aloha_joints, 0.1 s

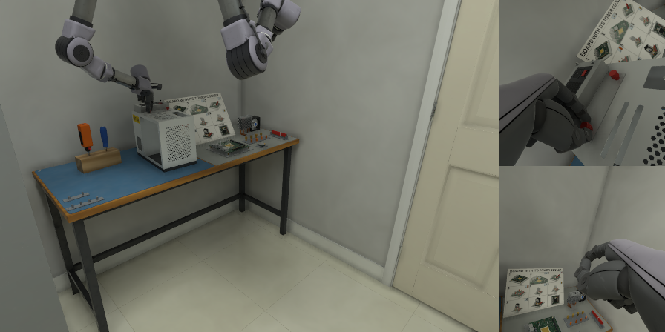R joints -7 21 136 62 -65 -6, 418 -140 1331, 13 60 -79, 75 46 47, 0, tips 33 78 95, 26 110 121, 5 40 64, -11 38 58, -27 36 55. L joints -27 10 93 -41 -43 71, 299 411 1023, 5 17 -98, -75 -64 -15, 5, tips 14 -37 124, 22 -60 126, 5 -55 126, -12 -43 56, -28 -41 51. Torso joints 802. Base. Camera -707 -829 1353, 78 50 -38, 54 -84 1
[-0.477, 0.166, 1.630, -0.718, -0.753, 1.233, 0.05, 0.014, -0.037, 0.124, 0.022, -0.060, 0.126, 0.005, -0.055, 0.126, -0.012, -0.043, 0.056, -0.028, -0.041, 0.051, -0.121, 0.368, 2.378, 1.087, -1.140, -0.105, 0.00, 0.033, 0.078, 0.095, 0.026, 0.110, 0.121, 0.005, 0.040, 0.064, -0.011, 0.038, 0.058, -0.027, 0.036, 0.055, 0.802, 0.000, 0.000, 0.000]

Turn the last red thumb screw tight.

[-0.472, 0.159, 1.630, -0.719, -0.755, 1.234, 0.06, 0.015, -0.037, 0.124, 0.022, -0.060, 0.126, 0.005, -0.056, 0.125, -0.012, -0.043, 0.056, -0.028, -0.040, 0.051, -0.120, 0.371, 2.377, 1.088, -1.139, -0.104, 0.00, 0.033, 0.078, 0.095, 0.026, 0.110, 0.121, 0.005, 0.040, 0.064, -0.011, 0.038, 0.058, -0.027, 0.035, 0.055, 0.802, 0.000, 0.000, 0.000]
